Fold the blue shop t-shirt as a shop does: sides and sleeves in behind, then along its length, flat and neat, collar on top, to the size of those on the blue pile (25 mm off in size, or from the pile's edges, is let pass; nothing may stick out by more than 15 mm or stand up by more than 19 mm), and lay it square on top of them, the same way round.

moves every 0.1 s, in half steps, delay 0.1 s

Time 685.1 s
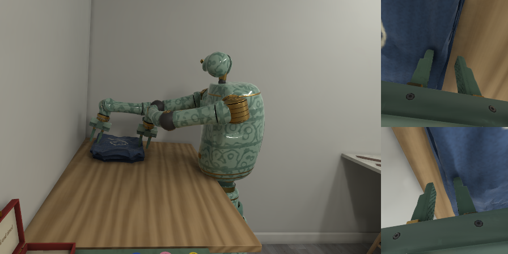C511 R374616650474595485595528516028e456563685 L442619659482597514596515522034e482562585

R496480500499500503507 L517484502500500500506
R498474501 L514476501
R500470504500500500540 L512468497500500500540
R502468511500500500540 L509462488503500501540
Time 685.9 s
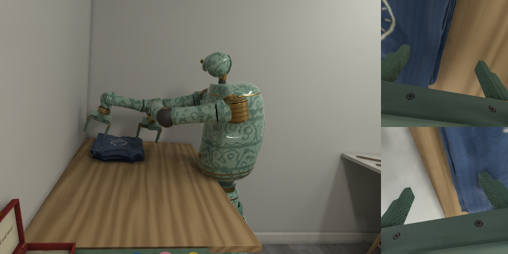C511 R373606652472595485594531516100e456561690 L447608656480597517596516523101e479557576

R511460542500500500500 L498452437510498506500
R512464549 L496460426510498506500
R513470555 L494468418510498506500
R513476557 L495478415510498506500
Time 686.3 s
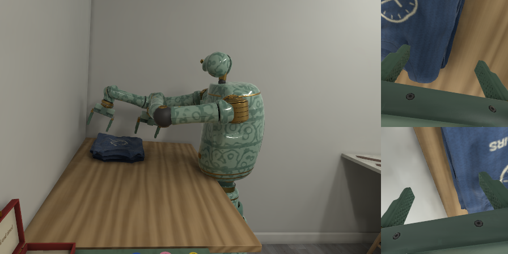C511 R375597662471595485594531515100e457559699 L446596642475594525595519526100e478554559

R513480557 L496484417510500506500
R512486556 L496488421510500506500
R507488552 L495492429510498506500
R507492544 L497496439507498505500
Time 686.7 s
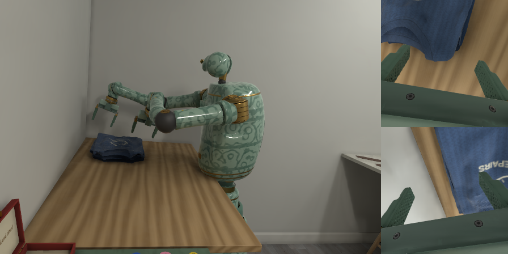C511 R378592675471595485594531515100e459558709 L445592624470590532594521528100e482556539

R505494536 L500498452506500503500
R503496521 L500498472
hold
hold
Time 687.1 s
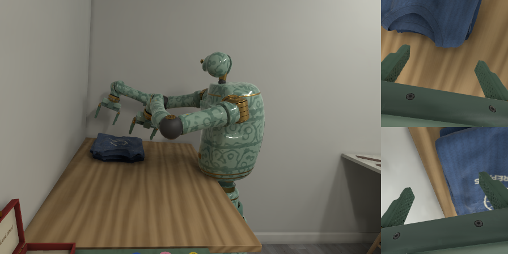C511 R378591682471595485594531516100e461558713 L445591614468587537593522529100e488558528

hold
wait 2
R502498499
hold
hold
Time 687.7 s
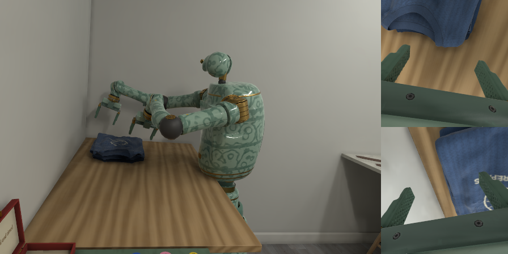C511 R378591682471595485594531515100e461558713 L444591614468587536593522529100e488558528

R500500500501494502460
R500502500504488502460
R500506500505484501460
R498506501507482500470
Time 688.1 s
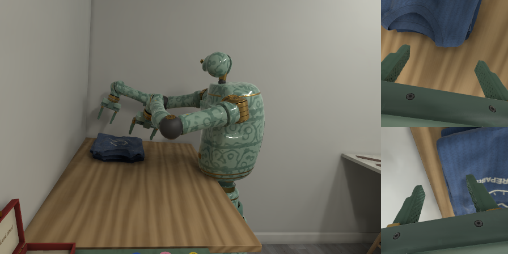C511 R378592682471595485592532521055e461558713 L444591614468587536593522529100e488558528

R498506501507480500500
R498506501505478501500
R498506501506476503500
R498508501508474502500
